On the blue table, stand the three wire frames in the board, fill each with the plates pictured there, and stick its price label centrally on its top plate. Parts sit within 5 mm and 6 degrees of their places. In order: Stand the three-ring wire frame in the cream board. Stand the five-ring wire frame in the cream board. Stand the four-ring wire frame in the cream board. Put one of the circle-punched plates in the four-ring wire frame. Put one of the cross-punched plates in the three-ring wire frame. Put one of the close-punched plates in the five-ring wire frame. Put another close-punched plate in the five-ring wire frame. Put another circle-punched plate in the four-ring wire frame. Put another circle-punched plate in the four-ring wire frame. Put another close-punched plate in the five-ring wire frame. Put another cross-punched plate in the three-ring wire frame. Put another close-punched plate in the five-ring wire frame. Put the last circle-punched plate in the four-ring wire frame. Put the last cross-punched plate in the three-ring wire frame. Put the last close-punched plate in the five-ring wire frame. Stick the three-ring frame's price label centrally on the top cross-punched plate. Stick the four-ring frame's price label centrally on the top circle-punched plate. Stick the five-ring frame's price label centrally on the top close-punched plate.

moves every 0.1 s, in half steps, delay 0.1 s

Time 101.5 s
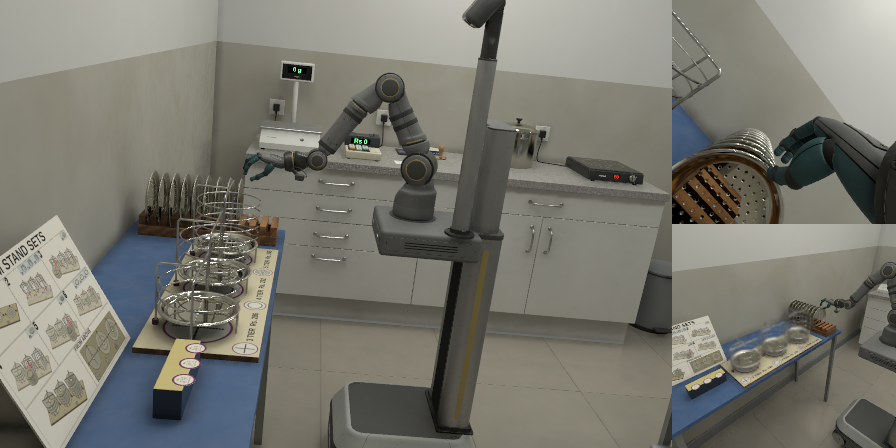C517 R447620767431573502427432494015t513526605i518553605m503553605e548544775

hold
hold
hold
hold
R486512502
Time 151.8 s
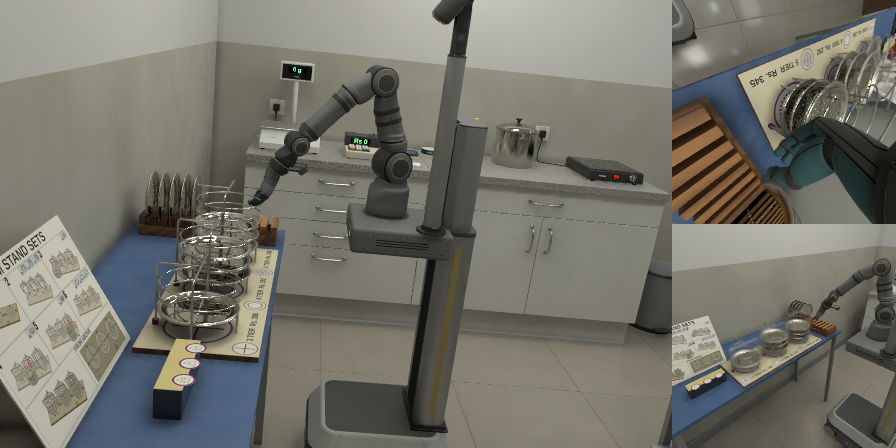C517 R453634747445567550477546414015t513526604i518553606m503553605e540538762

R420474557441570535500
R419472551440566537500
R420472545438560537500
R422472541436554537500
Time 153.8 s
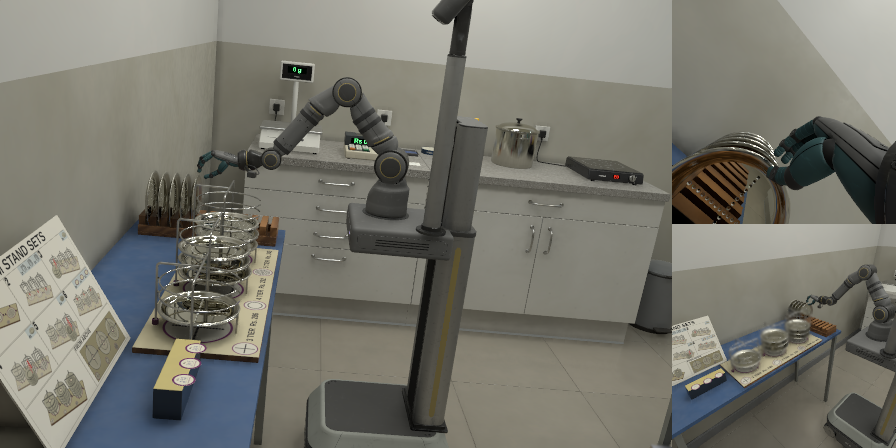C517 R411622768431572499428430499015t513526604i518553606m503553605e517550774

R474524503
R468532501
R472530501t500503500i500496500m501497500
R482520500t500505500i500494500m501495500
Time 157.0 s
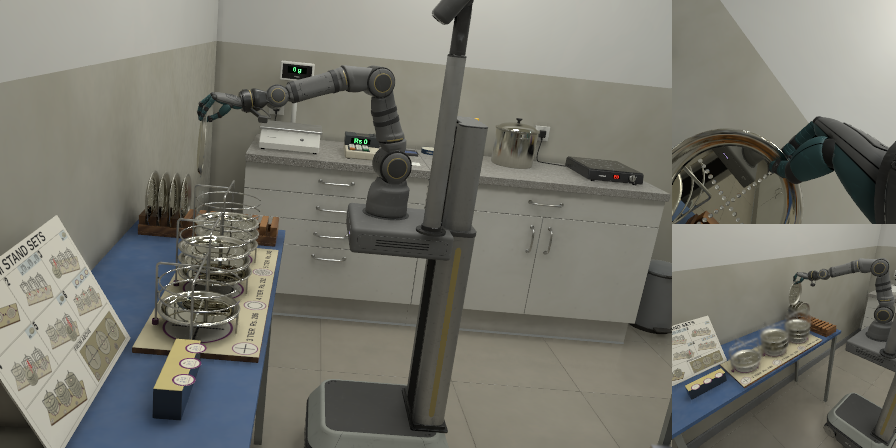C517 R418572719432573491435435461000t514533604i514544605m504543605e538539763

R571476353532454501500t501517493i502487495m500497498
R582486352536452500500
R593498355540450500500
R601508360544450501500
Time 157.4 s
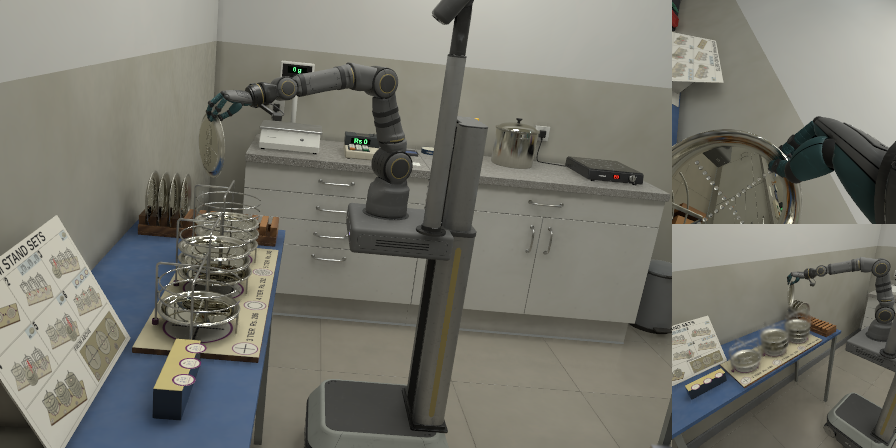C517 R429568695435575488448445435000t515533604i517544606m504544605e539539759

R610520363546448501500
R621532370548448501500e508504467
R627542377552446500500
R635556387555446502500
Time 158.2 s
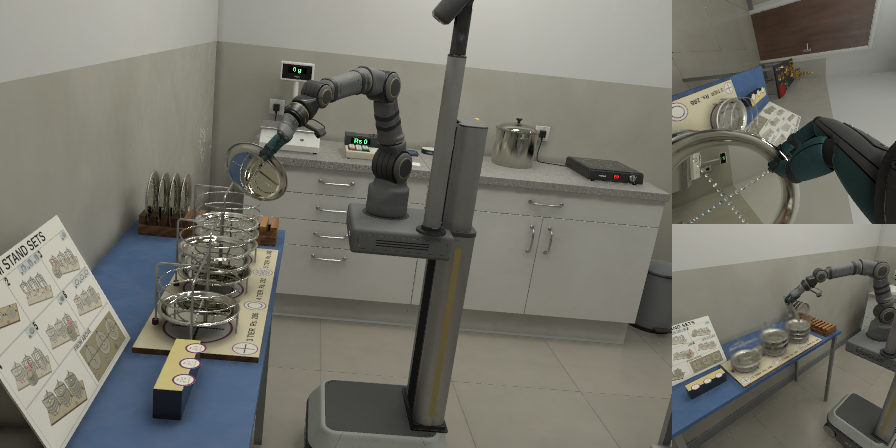C517 R470583656439579496501495400000t515533604i519543606m504544605e541541749

R651610445563440505500
R650616457565438507500
R647620468563438509500
R643622478563436509500
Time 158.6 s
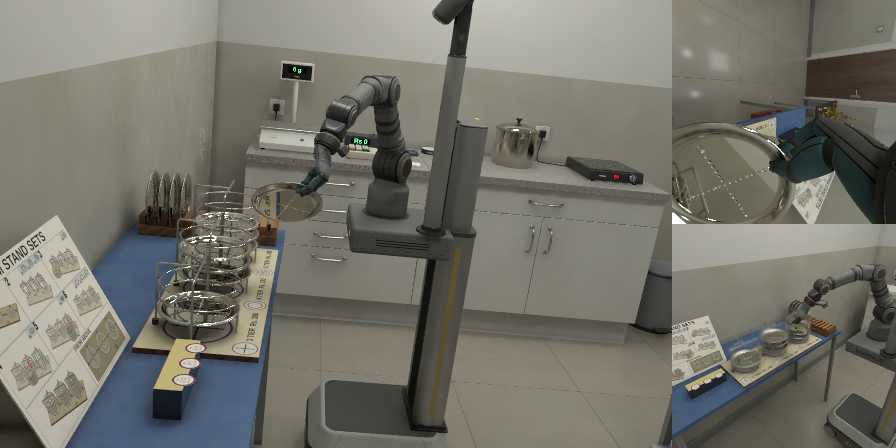C517 R494601647436577503533531411000t513534604i519543605m504545605e541544741

R634622489562436511500
R623620499560436514500
R611616506558436514500
R600608511554438514500
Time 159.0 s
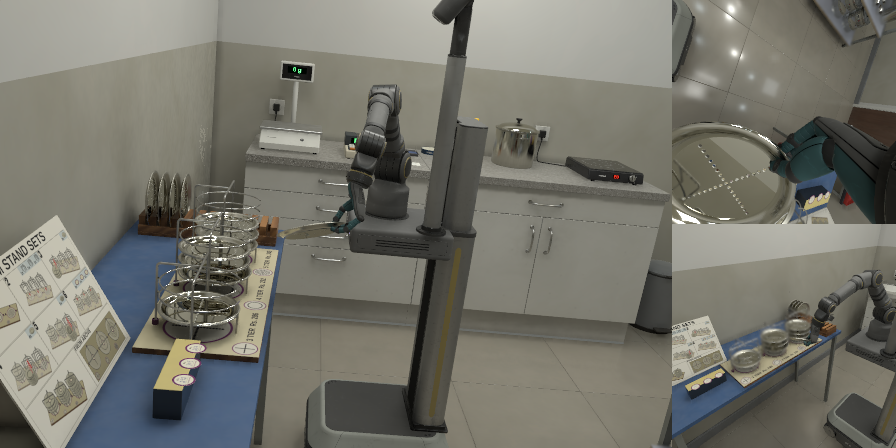C517 R515621645430571504556560443000t513534604i519543605m504545605e542549731

R588600517550440515500
R574590518546446515500
R562578519540452514500
R548564517533460510500
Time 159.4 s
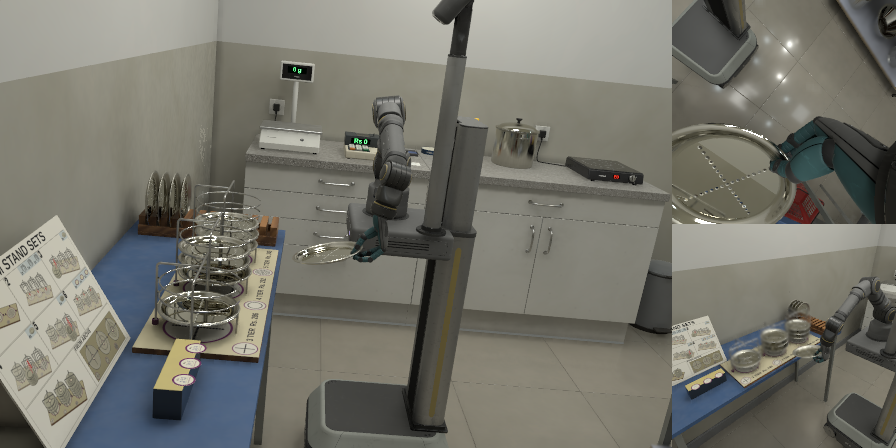C517 R529637646423564499563575482000t513534604i519543605m504545605e545556722

R534546514525470509500
R519528512517480506500
R509514507
hold
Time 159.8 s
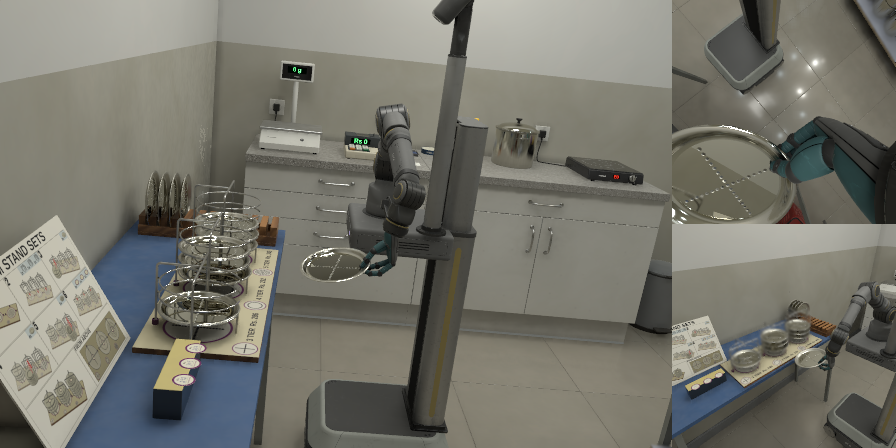C517 R535645648420560495560580503000t513534604i519543605m504545605e547561717

hold
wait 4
R496496502
hold
hold
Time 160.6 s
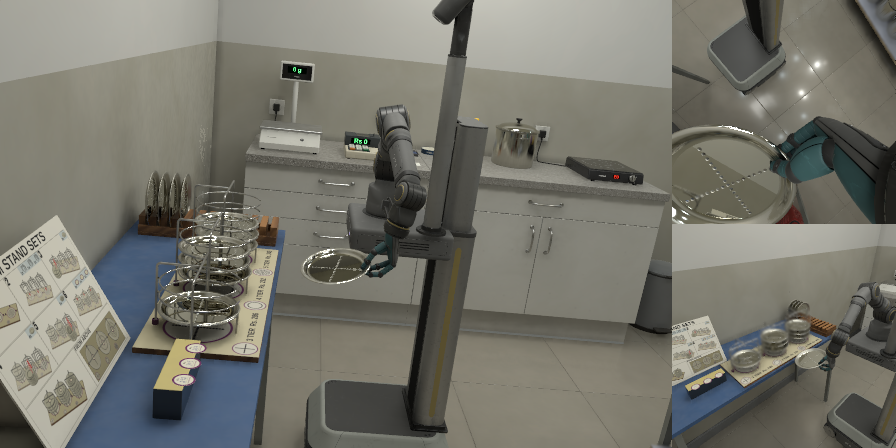C517 R535645648420560494560580504000t513534604i519543605m504545605e548561717

hold
hold
B501503500
B505512500
B511525500
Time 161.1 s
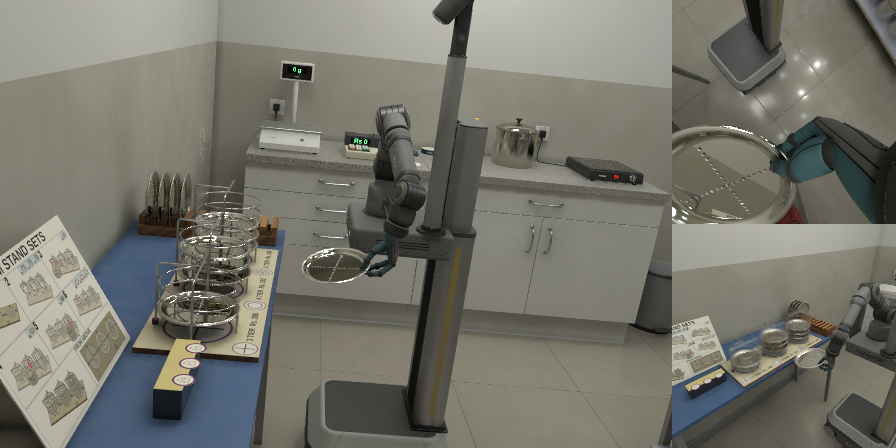C517 R535645648420560494560580504000t513534604i519543605m504545605e547561717

B517539500
B522549500
B525557500
B527560500
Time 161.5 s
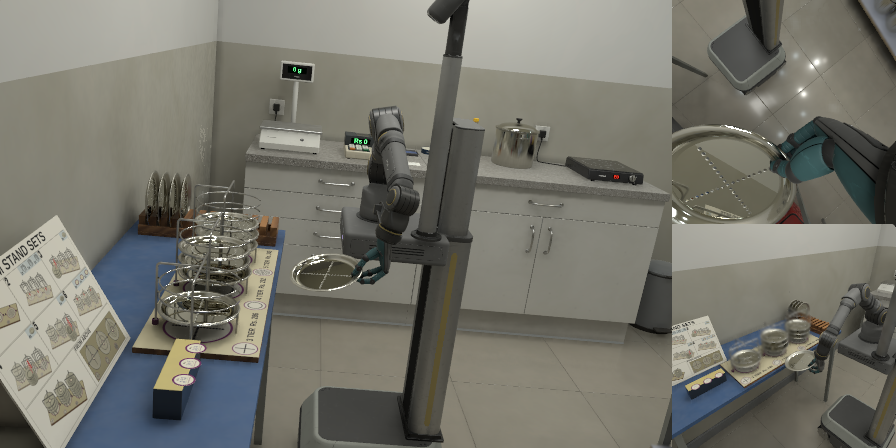C517 R528645632420560494560580504000t513534604i519543605m504545605e542561703

B527560501
B525556501
B521549500
B517539500
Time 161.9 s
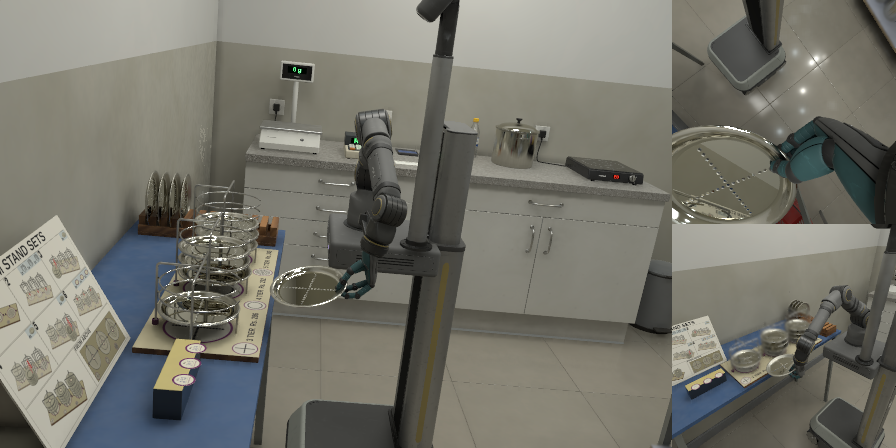C517 R518645608421560494560580504000t513534604i519543605m504545605e532561680

B511526500
Rt502516493i497487494m500495498 B505512500
hold
hold
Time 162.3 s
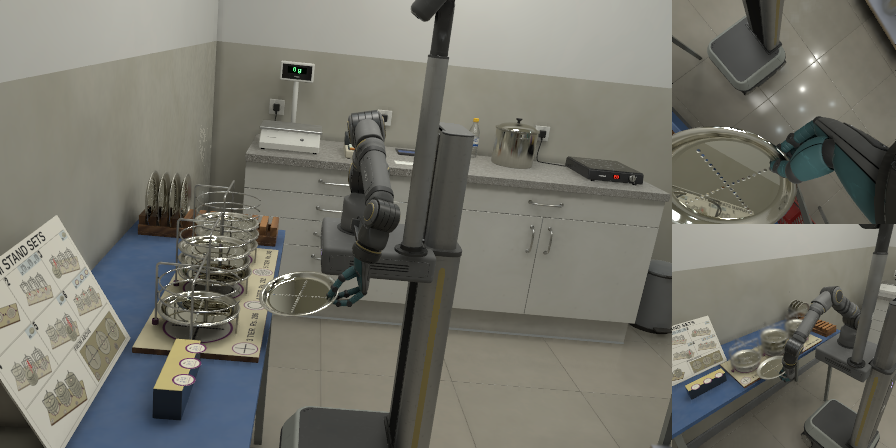C517 R514645599421560494560580504000t513534604i521542605m503545605e527561668

Ri494486493m501494497
hold
hold
Rt503516493i497487494
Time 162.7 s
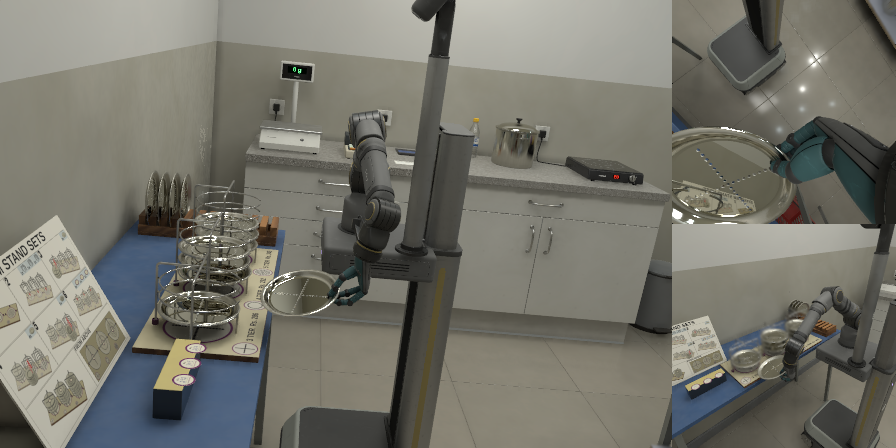C517 R514645599420560494560580504000t513534604i519542605m504545605e527561668

hold
Ri499488495
Ri502489496m499495498
hold
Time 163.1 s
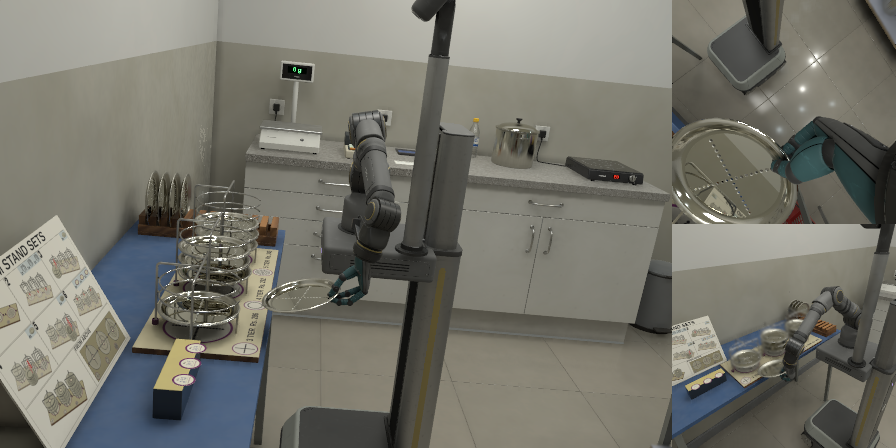C517 R514645599420560494560580504000t513535603i517544606m504545605e527561668

Ri498486494
hold
R498494502498502500500i498485493m501494497
R496476498490510499500
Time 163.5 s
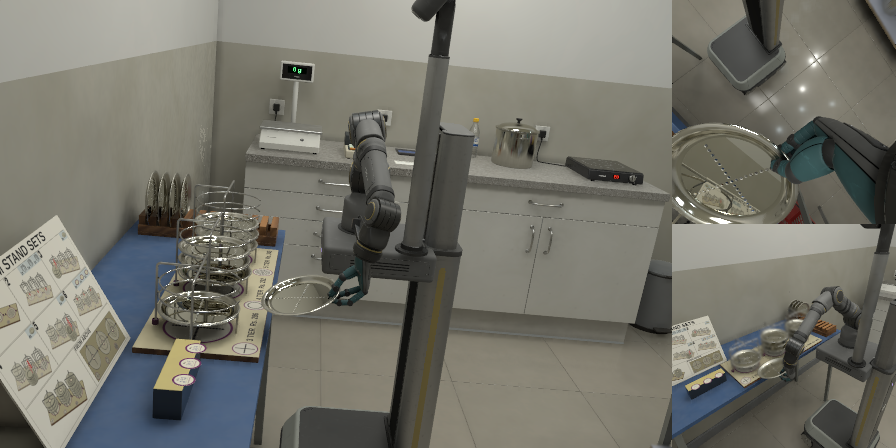C517 R514645600420560494560580504000t513535603i520543606m503545605e527561668

R491454493479520496500
R483428490469532493500
R472408487459542492500
R459392488451550491500
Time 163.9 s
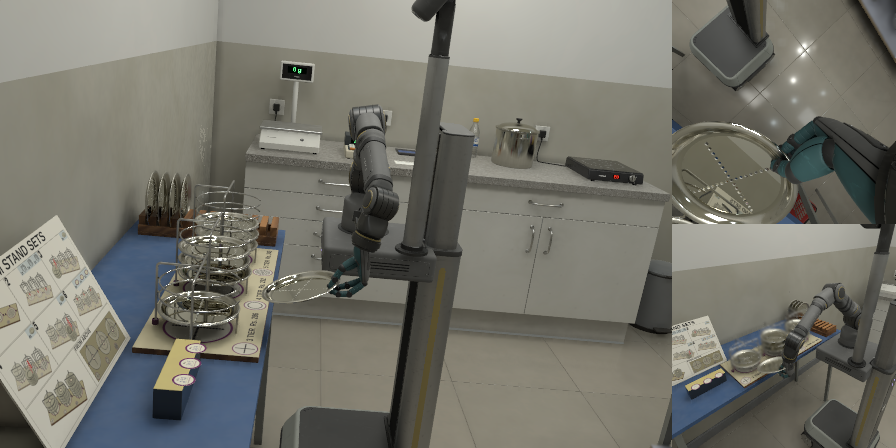C517 R513638598421562497562578488000t513535603i518543606m504545605e527558671

R445380492445556492500
R425372496441560490500
R405368500437564491500
R384370508435566491500
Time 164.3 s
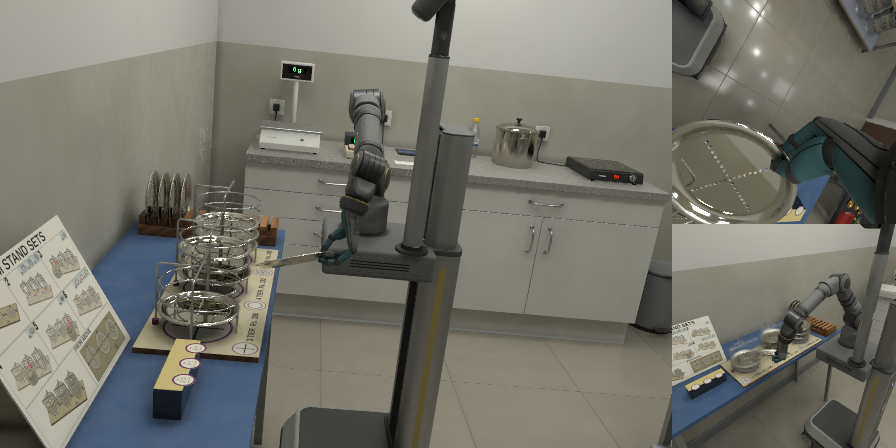C517 R504619597424565501555565448000t513535603i518543606m504545605e526549681

R369374516433566493500
R356382530433566493500
R348388543433566493500
R343398557435564493500
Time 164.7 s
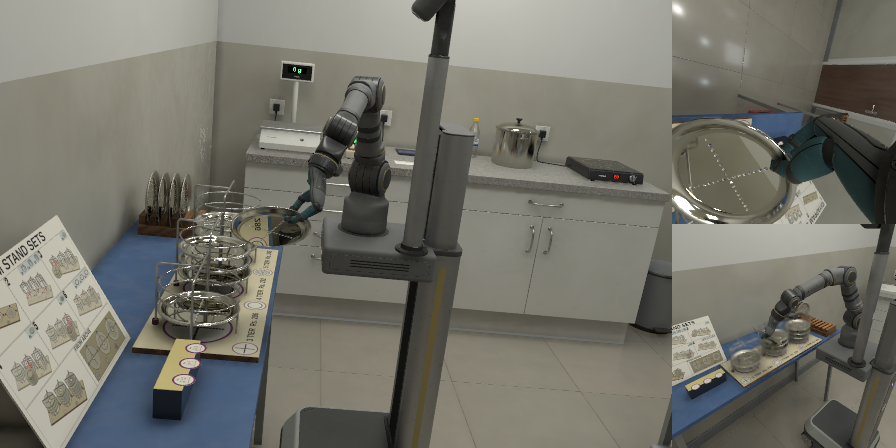C517 R484600599429570503531536412000t513535603i518543606m504545605e526542693

R341406569437562495500
R342418585439560496500
R346430599443556498500
R349444613447554498500
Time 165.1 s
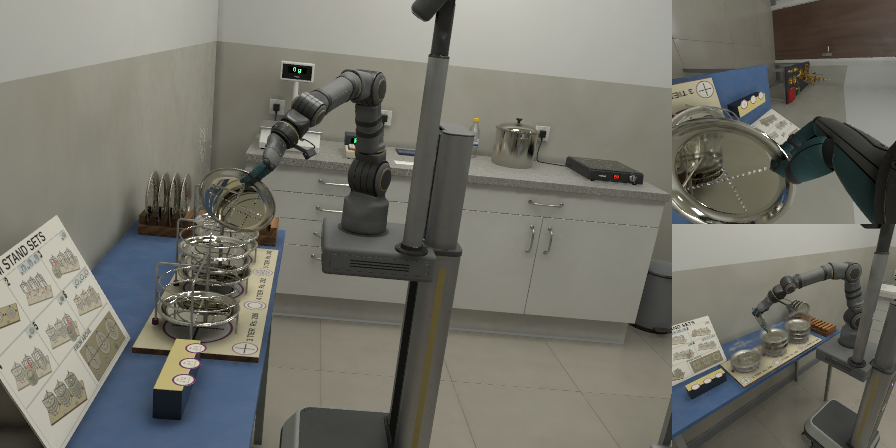C517 R459585610432574502499502400000t513535603i518543606m504545605e526539702

R354456624451552497500
R362470638455552497500
R371482647459550496500
R382494656464550498500
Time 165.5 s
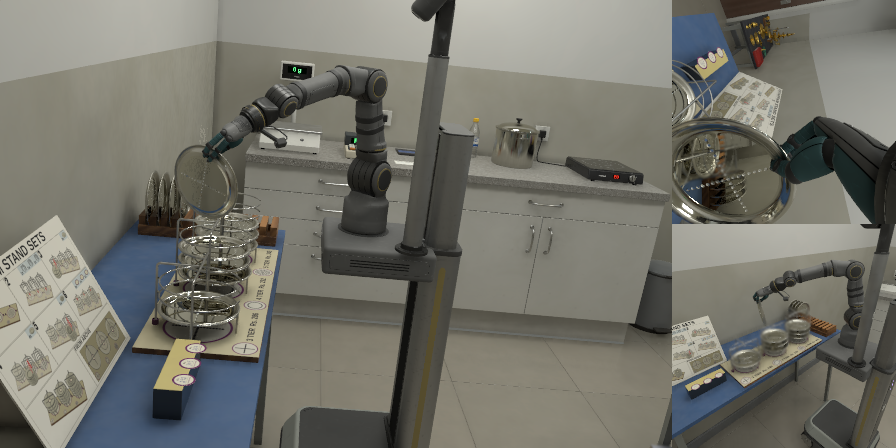C517 R436578629434576502470476408000t513534603i518543605m504545605e527537709

R391504663467548495500
R402516672471548495500
R412524676473548493500t502515494i498487494
R423534683477548492500
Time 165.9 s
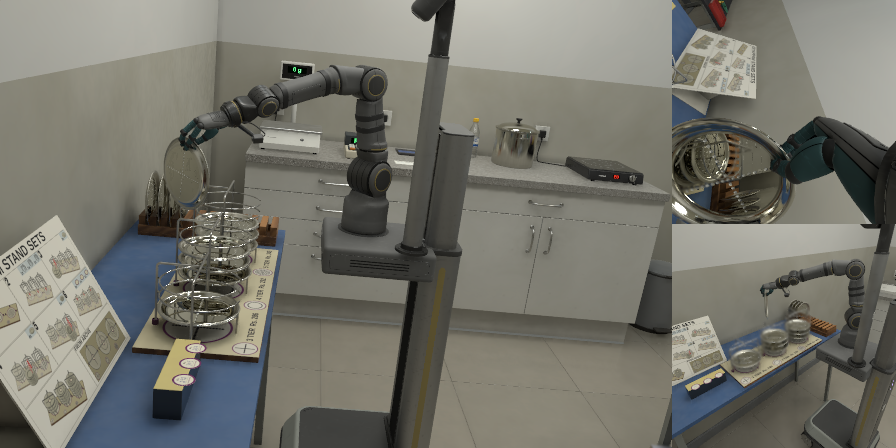C517 R418580655437578504446461425000t513534603i518543605m504545605e527537713

R434540688479548492500
R446546693481548492500i496486493
R457550696483548492500
R469552696485548490500
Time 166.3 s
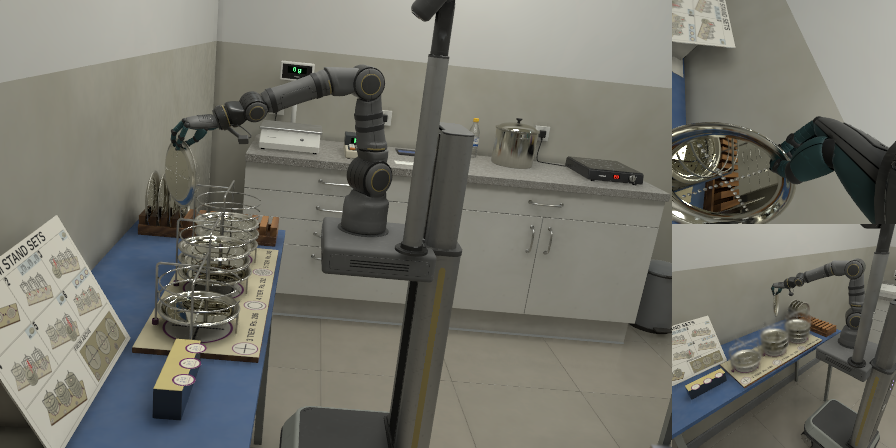C517 R408586685443581511427456447000t513534604i518542605m504545605e526537715

R477554696485548490500i500489495
R487554693487546489500e479504526
R494554690489544489500
R502552685491540489500i496487494
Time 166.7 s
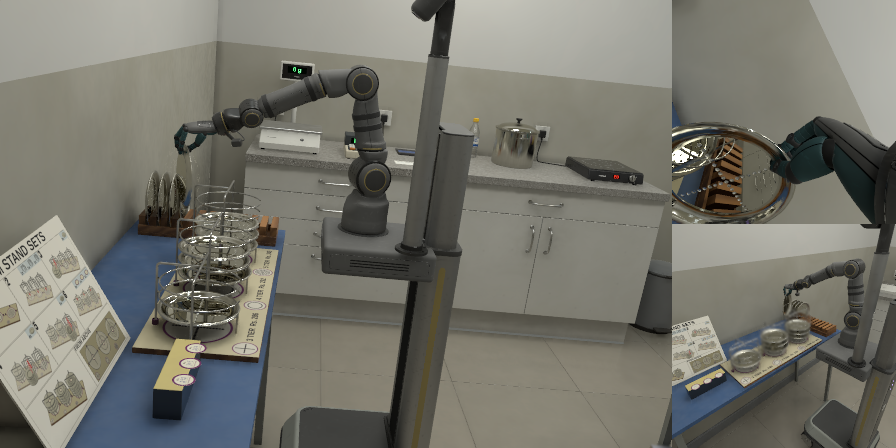C517 R405595715451585518414457471000t513534604i521541605m504545605e523537718

R508552682493536491500
R508548666495528492500
R506544652499520494500
R502538635502514496500
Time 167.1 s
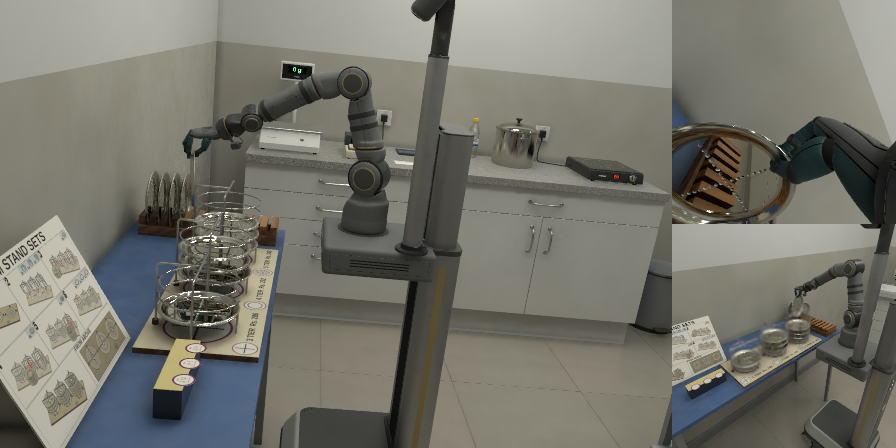C517 R406604743460589523409461490000t513534604i519542605m504545605e519538724

R499532621502510498500
R497526603
R493524585502502500500e484522560
R489520564500498498500e491524569
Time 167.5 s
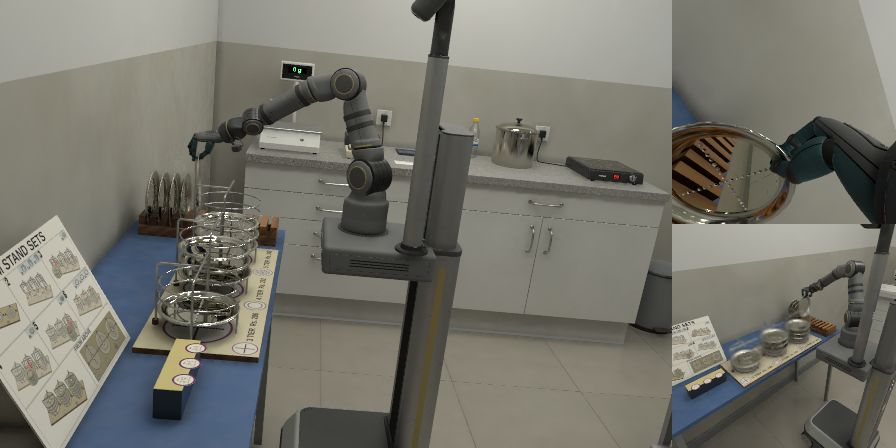C517 R406610762462589526408462494000t513534604i519542605m504545605e515541734

R485508546500496498500e502528574
R487496530e509522561
R494490517498498500500e508514537
Re505504513
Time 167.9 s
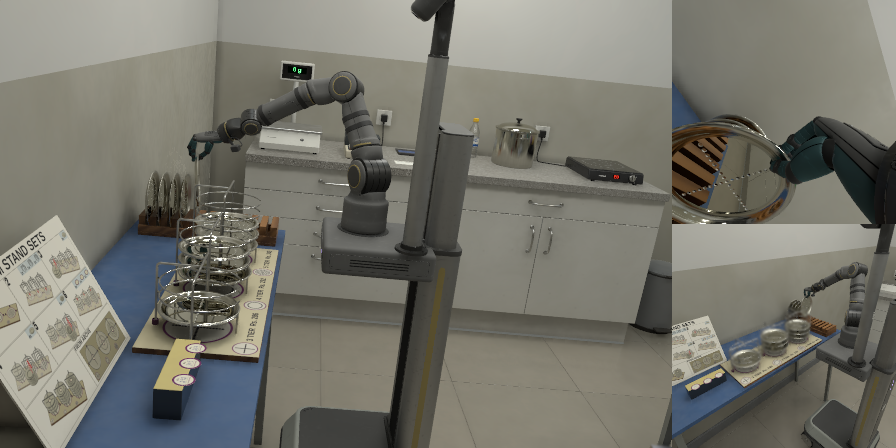C517 R404611770463589525407463493000t513534604i519542605m504545605e515545745

R500498500
hold
Rt504516494i498488494m500493496
hold
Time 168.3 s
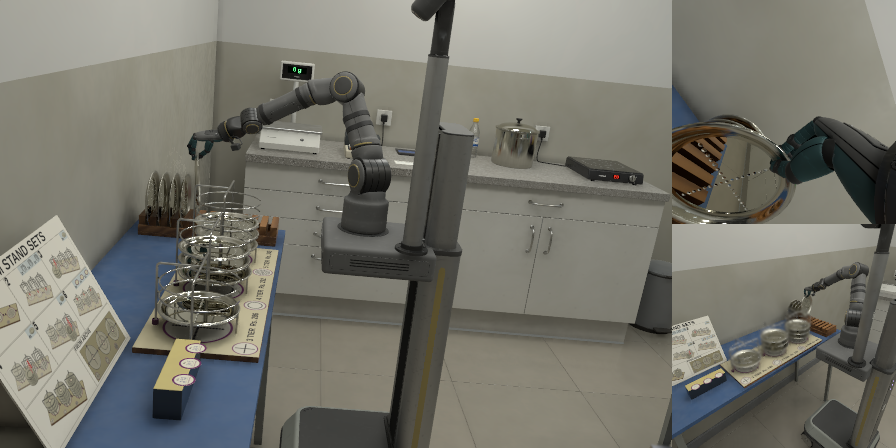C517 R404611770462589524407463493000t513534604i518542605m504545605e515546747

Ri499489495
Ri502490496m500495497
hold
R500502498t503515494i501488495
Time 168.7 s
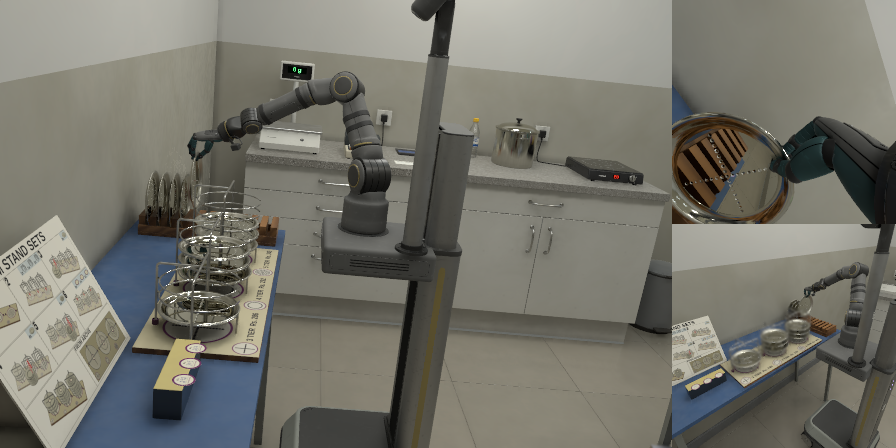C517 R404611770462589524407463493000t513534604i517543606m503544604e515546747

Ri499487494m501494497
Ri498486494
Rt501515494i496486493
hold
